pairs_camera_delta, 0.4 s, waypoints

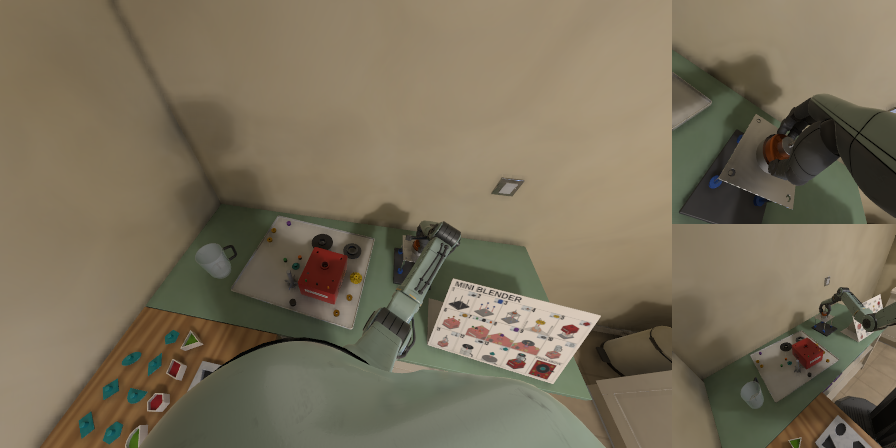R 358 84 942, 5 63 78, 26 -76 60, 46, tips 21 25 149, 31 89 150, 8 91 150, -13 51 67. Base. Head -29 49. Camera 953, 0 -65 -76

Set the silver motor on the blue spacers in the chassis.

position x=-1 y=-2 z=-2 rotation rx=+0.5 ry=-0.2 rz=-0.1 grip=-15 thumb thumb_x=+3 thumb_y=+49 thumb_z=-20 index index_x=-5 index_y=-26 index_z=-8 middle middle_x=+0 middle_y=-25 middle_z=-10 ring ring_x=+0 ring_y=-1 ring_z=+1 | base forward=+0 left=+0 turn_left=+0.0
